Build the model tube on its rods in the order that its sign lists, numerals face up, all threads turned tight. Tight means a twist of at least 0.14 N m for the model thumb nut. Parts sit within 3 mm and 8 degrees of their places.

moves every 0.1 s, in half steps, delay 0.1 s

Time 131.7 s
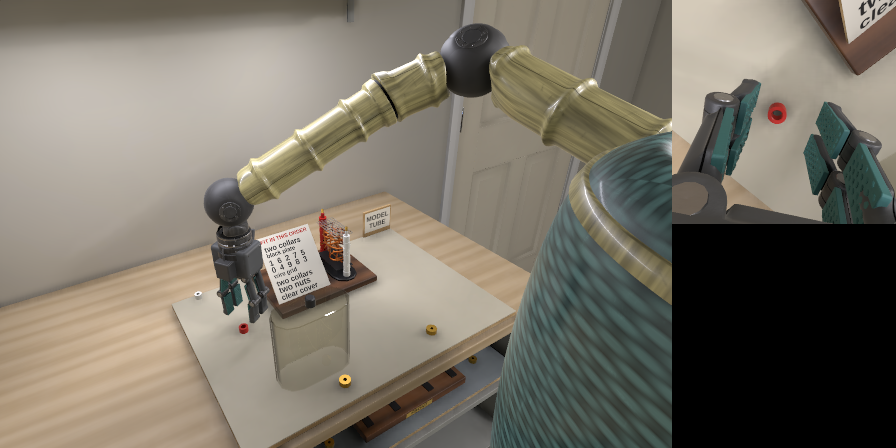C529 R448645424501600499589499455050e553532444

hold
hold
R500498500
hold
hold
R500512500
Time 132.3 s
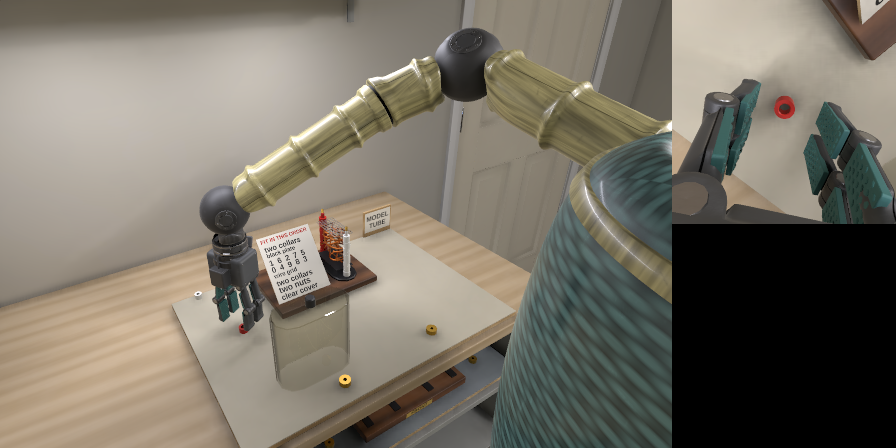C529 R448646423500600499589500454050e553533444

R500524500
R500528500
R500524500
R502520500e496514502
R502514500e496512502
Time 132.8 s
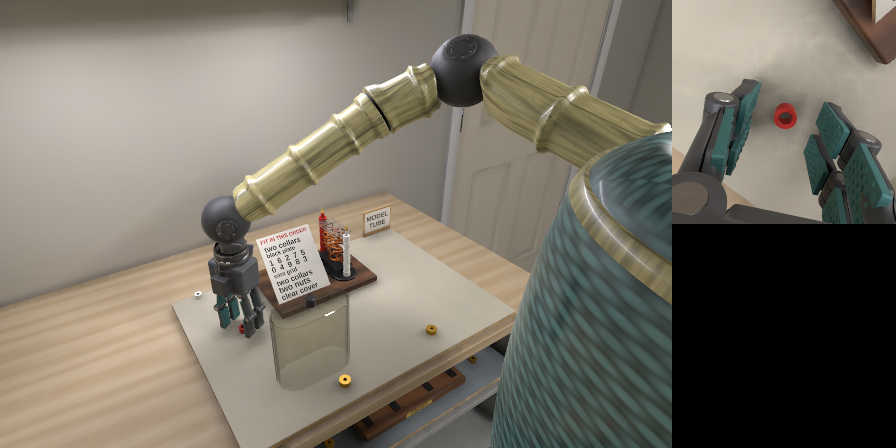C529 R448652423500600499589500454050e551536444

R500508500500502498500e498506500
Re498504500
hold
hold
R500498500500498500462
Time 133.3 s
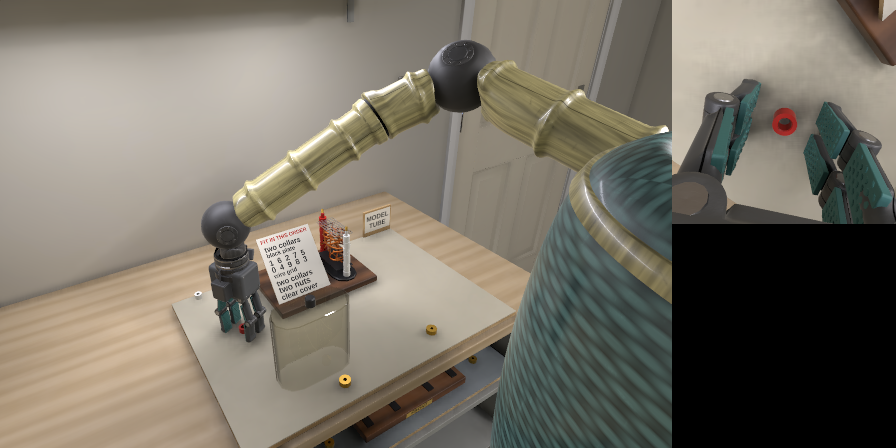C529 R448653423501600499588499453050e551537444

hold
hold
hold
hold
hold
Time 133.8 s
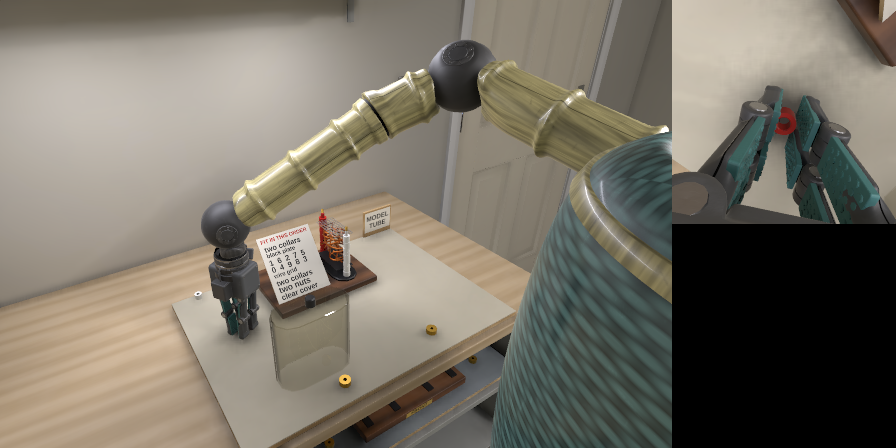C529 R448653423501600499589499454015e551537444

R502498500
R504484504
R507464510
R518442525e533464512
R528426540e549458519
R535416554500500502500e561456524
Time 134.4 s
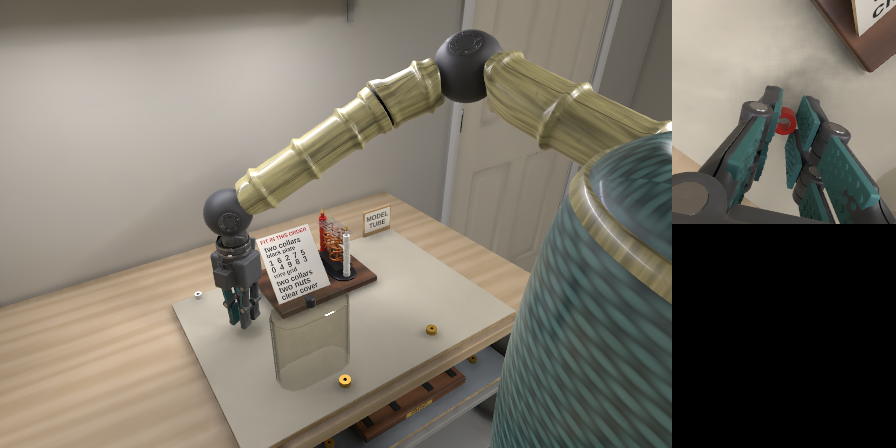C529 R450644427500600499589499454015e557529446

R542416563e567456524
R548422571e569462524
R553434577e571470526
R557444584e571478526
R559450588e569482524
